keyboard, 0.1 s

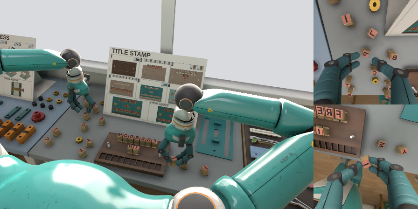R 61 556 421, -10 99 -5, 99 10 -1, 13, tips 0 -16 145, 12 15 146, -12 14 146. L -304 588 699, 0 100 1, 95 1 -32, 28, tips 0 23 145, 12 -22 147, -12 -22 147. Base. Camera 1451, 1 63 78, 100 -1 0

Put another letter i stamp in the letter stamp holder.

R> a8 r1 w3 i1 q7 j1 x5
